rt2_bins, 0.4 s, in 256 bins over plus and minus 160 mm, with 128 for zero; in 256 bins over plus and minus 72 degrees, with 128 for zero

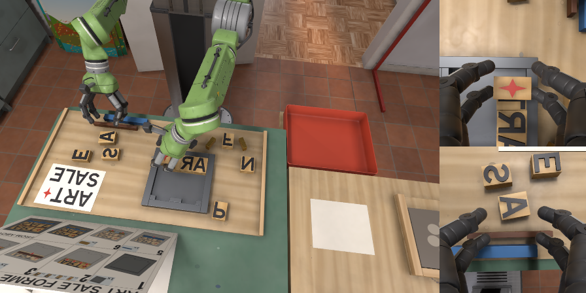R 394 -174 78, 50 0 -87, 0 -100 0, 60, tips 18 -38 147, 18 38 147, -18 38 147, -18 -38 146. L 492 28 81, -1 -47 -88, -100 1 1, 43, tips 18 30 147, 18 -29 146, -18 -31 147, -18 31 146. Base. Camera 802 214 751, -47 -3 -88, -12 99 3

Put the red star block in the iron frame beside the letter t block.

0 128 128 128 128 128 128 133 128 128 128 128 128 128 128 128 128 128 128 128 129 123 126 128 128 129 168 128 128 128 128 128 128 128 129 128 128 127 128 128 128 128
